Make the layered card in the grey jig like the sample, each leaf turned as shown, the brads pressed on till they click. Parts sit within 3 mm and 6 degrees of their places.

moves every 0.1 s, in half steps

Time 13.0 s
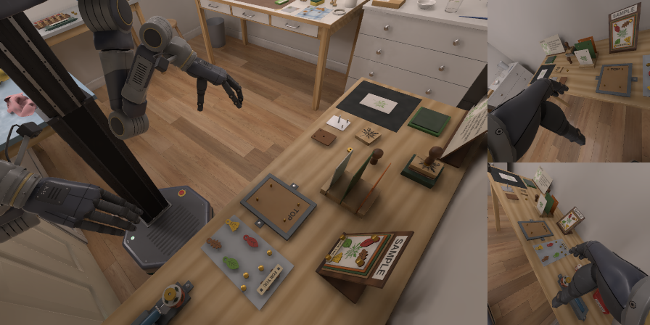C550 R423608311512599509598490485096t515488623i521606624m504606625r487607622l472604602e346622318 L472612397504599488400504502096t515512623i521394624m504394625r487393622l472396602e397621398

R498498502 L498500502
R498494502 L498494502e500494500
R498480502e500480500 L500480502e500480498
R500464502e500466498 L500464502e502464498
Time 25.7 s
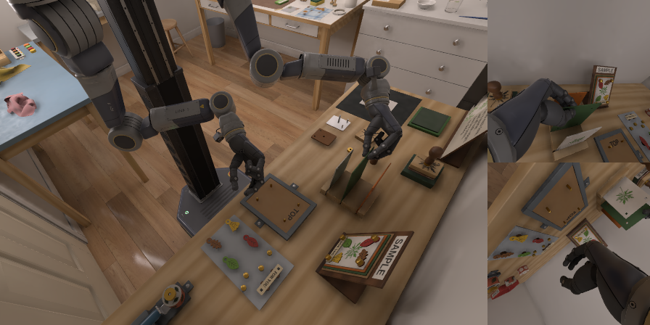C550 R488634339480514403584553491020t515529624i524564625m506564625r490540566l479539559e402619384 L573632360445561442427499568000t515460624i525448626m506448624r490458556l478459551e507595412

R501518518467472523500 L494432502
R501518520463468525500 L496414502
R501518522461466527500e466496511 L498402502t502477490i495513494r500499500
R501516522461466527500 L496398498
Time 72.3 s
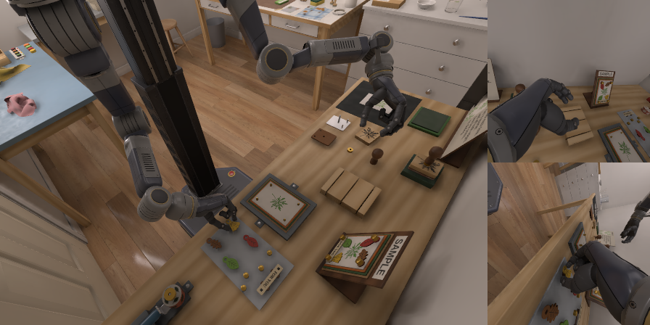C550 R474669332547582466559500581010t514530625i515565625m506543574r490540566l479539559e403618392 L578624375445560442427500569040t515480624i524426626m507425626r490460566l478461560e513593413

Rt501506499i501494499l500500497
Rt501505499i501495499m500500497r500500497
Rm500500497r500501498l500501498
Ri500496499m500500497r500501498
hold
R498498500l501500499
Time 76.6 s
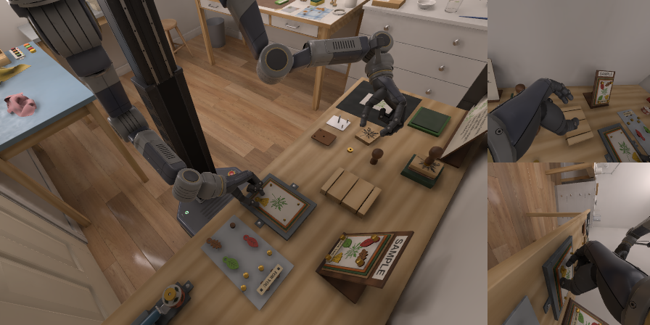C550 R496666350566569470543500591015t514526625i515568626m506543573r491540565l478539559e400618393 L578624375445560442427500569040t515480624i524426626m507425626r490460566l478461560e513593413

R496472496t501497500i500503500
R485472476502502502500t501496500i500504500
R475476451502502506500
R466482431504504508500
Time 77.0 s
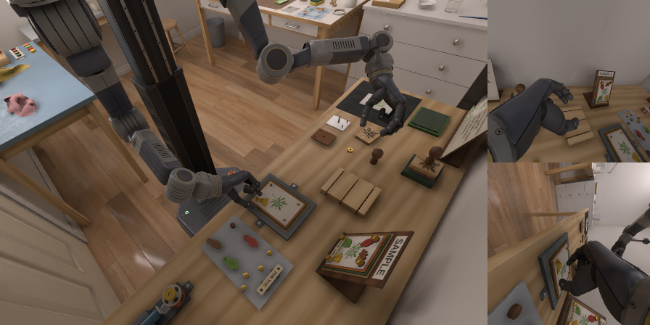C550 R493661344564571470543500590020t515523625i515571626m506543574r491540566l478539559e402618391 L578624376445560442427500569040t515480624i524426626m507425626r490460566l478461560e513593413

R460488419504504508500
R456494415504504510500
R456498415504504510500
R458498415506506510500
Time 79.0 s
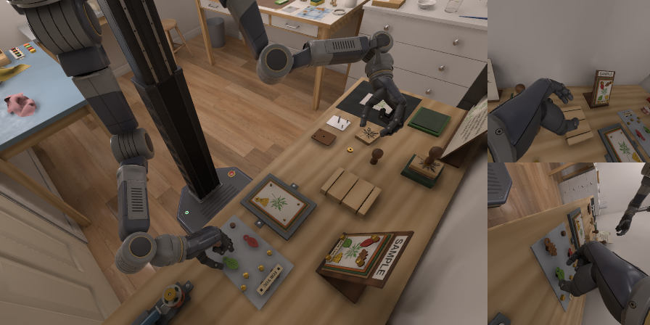C550 R473664305550582472550499586021t515522625i515572626m506543574r491540566l478539559e413617366 L578624375445560442427500569040t515480624i524426626m507425626r490460566l478461560e513593413

hold
R500500500
R506510498
R510520494498500502500
R512522494
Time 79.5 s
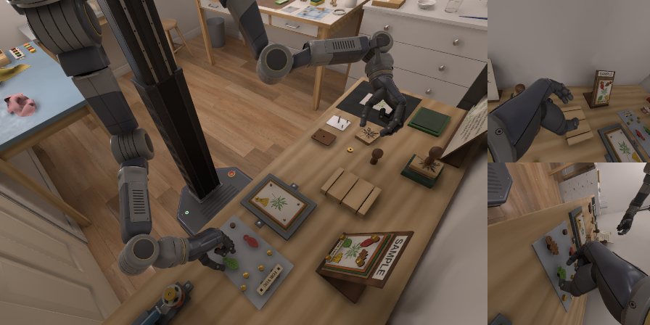C550 R474667304550582471550500586021t515522625i515572626m506543574r491540566l478539559e413616365 L578624375445560442427500569040t515480624i524426626m507425626r490460566l478461560e513593413

R512518494
R506510498
hold
hold
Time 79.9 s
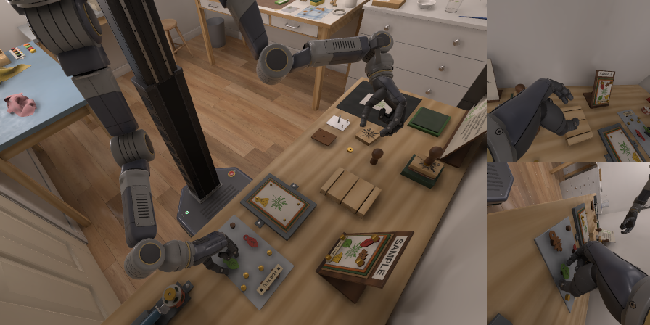C550 R476669303549582471550500586021t515522625i515571626m506543574r491540566l478539559e414616363 L578624375445560442427500569040t515480624i524426626m507425626r490460566l478461560e513593413

Rt500507500i500494500
hold
Rt500506500i500493500
Rt500505500i500493500
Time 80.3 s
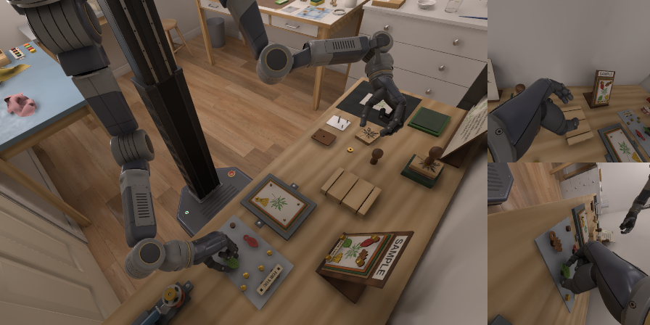C550 R476669303549582471550500586013t515528625i515567626m506543574r491540566l478539559e414616363 L578624375445560442427500569040t515480624i524426626m507425626r490460566l478461560e513593413

Rt500501499i500497499
Rt501505498i501493498m500500499r500500499l500500499
Ri501494498m501500497r499500497l501500498
Rl501500497
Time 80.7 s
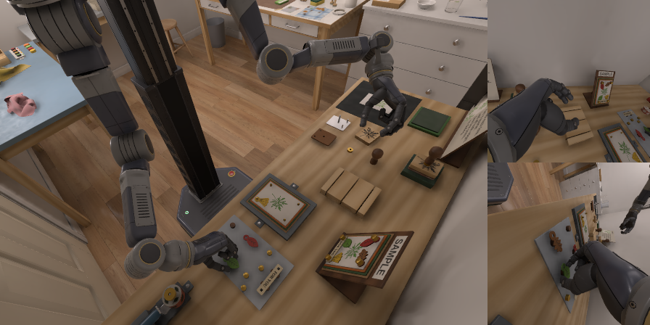C550 R476669303549582471550500586012t515528624i515566626m506543572r490540564l479539558e414616363 L578624375445560442427500569040t515480624i524426626m507425626r490460566l478461560e513593413

Rm500500497r500500497
Rm500500497r500501498l500501498
hold
R500494502
R500482502
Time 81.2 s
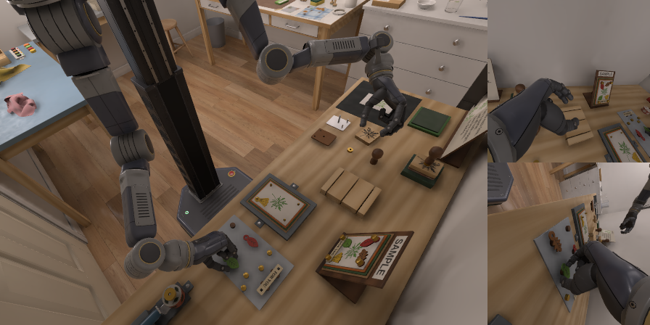C550 R476669303549582471550500586012t515528624i515566626m507543569r490541561l479540555e414616363 L578624375445560442427500569040t515480624i524426626m507425626r490460566l478461560e513593413

R506472516500504498500
R517470536498512496500
R530472557496522496500
R540474577496530496500
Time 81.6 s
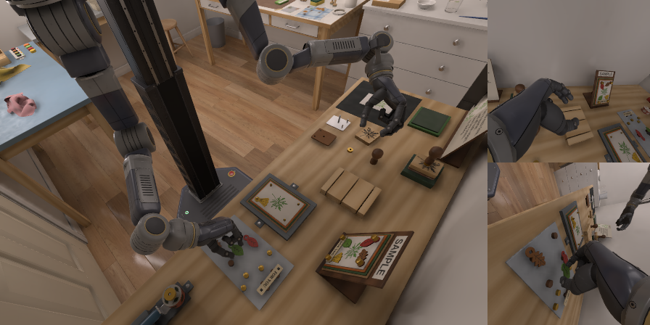C550 R481662312547581464561501579012t515528624i515566626m507543569r490541561l479540555e411618373 L578624375445560442427500569040t515480624i524426626m507425626r490460566l478461560e513593413

R545480589494534494500
R547490593494534492500
R549498593494534492500
R549500593492536494500
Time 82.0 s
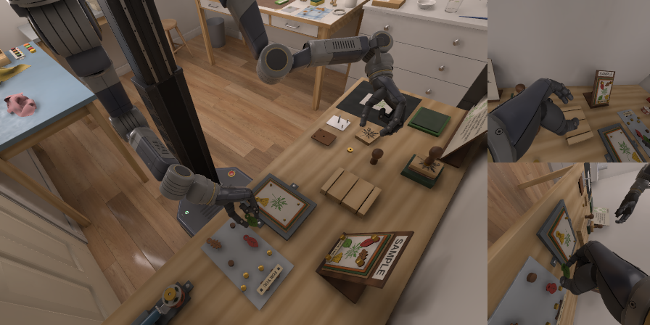C550 R492661332538577448580501561012t515528624i515566626m507543569r490541561l479540555e401618393 L578624376445560442427500569040t515480624i524426626m507425626r490460566l478461560e513593413

R546500587492534494500
R542500579494530494500
R538500573494528496500t500505499i501494499m500500499r500500499l500500499e493494522
R536504565494526496500i501495499e507496524
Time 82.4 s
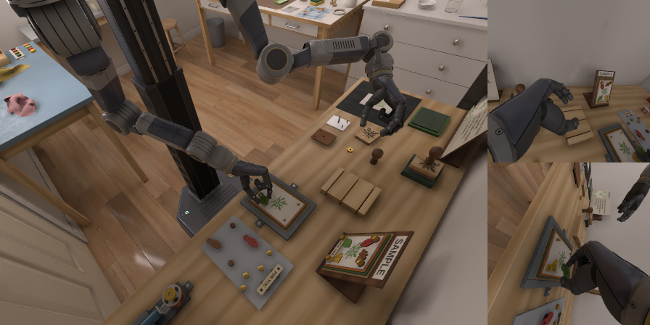C550 R501661348527573437591502541012t515528624i515566626m507543568r490541561l478540555e394616399 L578624375445560442427500569040t515480624i524426626m507425626r490460566l478461560e513593413

R534508559496524496500e515496522
R530512557496520496500
R523510543496514496500
R515508530498510498500
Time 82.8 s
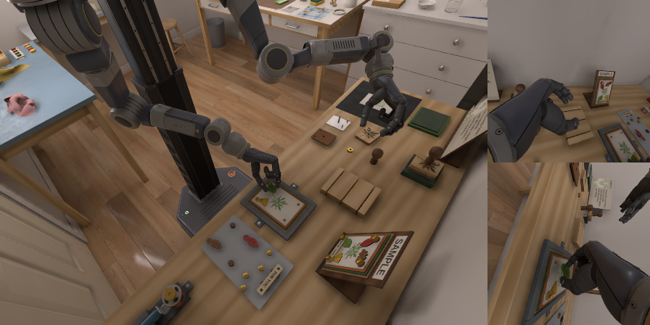C550 R507663358519570432596501528012t515528624i516566626m507543568r490541560l478540555e398615405 L578624376445560442427500569040t515480624i524426626m507425626r490460566l478461560e513593413

R506504516
R502500506
hold
hold
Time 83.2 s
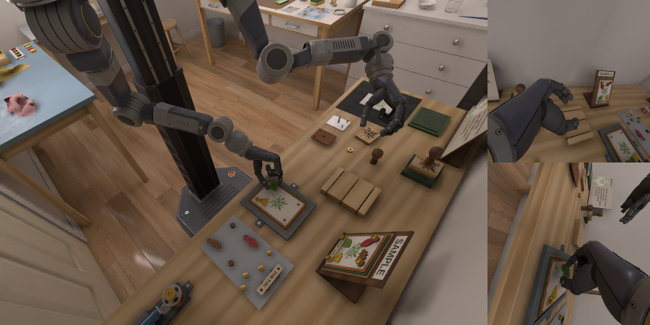C550 R508663360518570431596501526012t515528624i516566626m507543568r490541560l478540555e400615406 L578624375445560442427500569040t515480624i524426626m507425626r490460566l478461560e513593413

hold
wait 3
R496500498
hold
hold
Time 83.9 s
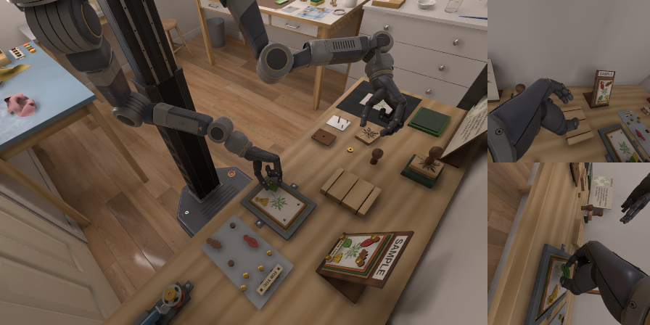C550 R508664359518570431596501526012t515528624i516566626m507543568r490541560l478540555e400615406 L578624375445560442427500569040t515480624i524426626m507425626r490460566l478461560e513593413

R496502502498500498500
R494504502498500496500
R492504500498498494500
R494504500500498494500
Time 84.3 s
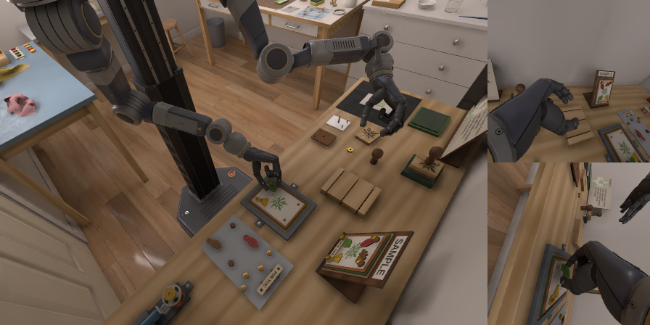C550 R507664359521569430596498527012t515528624i516566626m507543568r490541560l478540555e399614409 L578624376445560442427500569040t515480624i524426626m507425626r490460566l478461560e513593413

R496506502
R498506500
R498506498
R498506500
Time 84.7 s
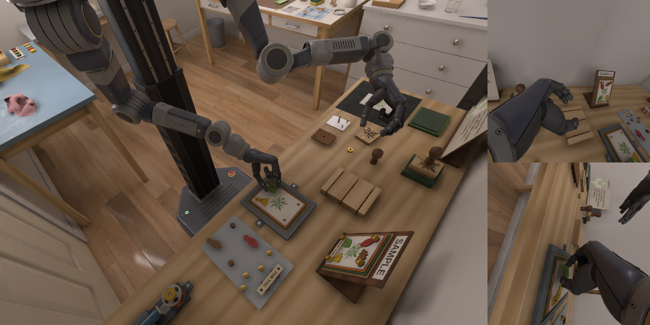C550 R507666360522569431596497527012t515528624i516566626m507543568r490541560l478540555e399614409 L578624375445560442427500569040t515480624i524426626m507425626r490460566l478461560e513593413

hold
Rt500503500i500496499
Rt500501500i500499500
Rt500499500i500501500
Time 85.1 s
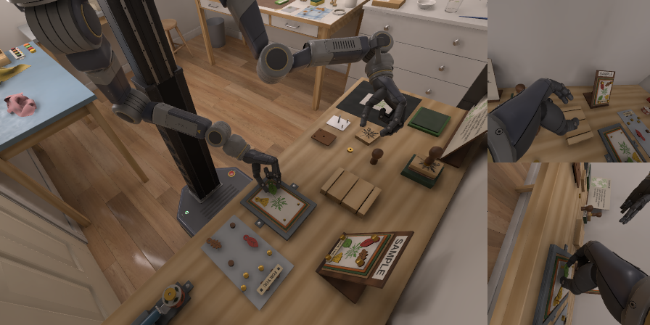C550 R507666360522569431596497527012t515528624i515566626m507543568r490541560l478540555e399614409 L578624375445560442427500569040t515480624i524426626m507425626r490460566l478461560e513593413

Rt500498500i500502500
Rt500497500i500503500
Rt500496500i500504500
Rt500497500m500500502r500500502l500500502
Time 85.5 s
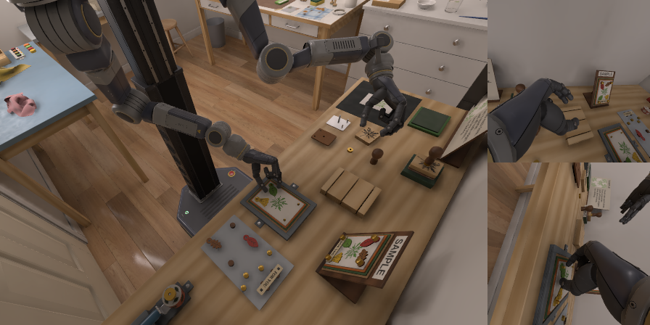C550 R507666360522569431596497527017t515525624i515569626m507543568r490541560l478540555e399614409 L578624375445560442427500569040t515480624i524426626m507425626r490460566l478461560e513593413

Rm500500504
Rm500500505r500500503
Rl500500502
Rm499500502r500500502
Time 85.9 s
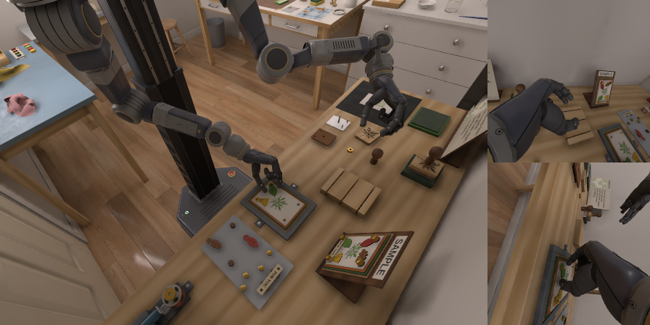C550 R507666360522569431596497527020t515523624i515571626m507543573r490541564l478540557e399614409 L578624375445560442427500569040t515480624i524426626m507425626r490460566l478461560e513593413

Rr500500502
Rm500500501l501500501
R498496500
R496484498r500499501
R492472492502498502500t500501500i499498500l500499501
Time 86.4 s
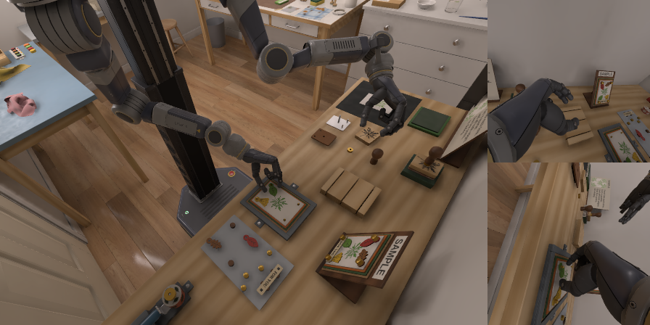C550 R507665359522569431596497527020t515523624i515571626m506543574r490541565l479540559e398614409 L578624375445560442427500569040t515480624i524426626m507425626r490460566l478461560e513593413

R485476478510492506500
R483482462516486508500
R485482456520484507500
R483484450522482509500
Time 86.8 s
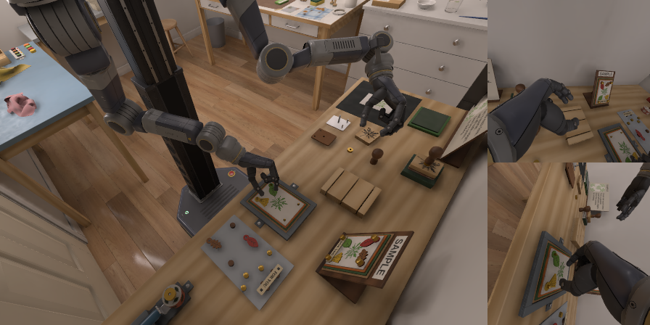C550 R504661353524577441594499535018t515524624i515570626m507543574r490540566l478539559e395617398 L578624375445560442427500569040t515480624i524426626m507425626r490460566l478461560e513593413

R480490441526476515500
R478492435533470517500
R474494425537466521500
R467496409539462529500
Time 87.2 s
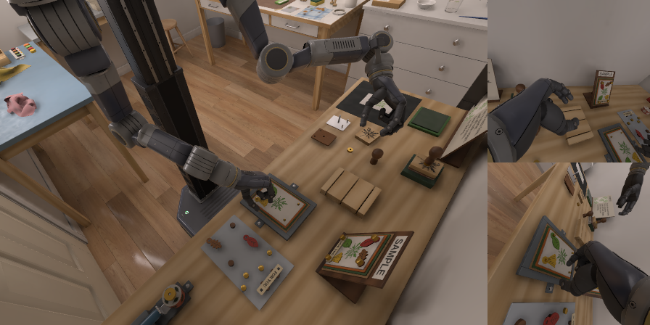C550 R499660339523591465584500555018t515524624i515570626m507543574r490540566l478539559e405619384 L578624376445560442427500569040t515480624i524426626m507425626r490460566l478461560e513593413

R467500403539462533500
R469506409535464533500
R474510427527470529500
R481510453519480519500
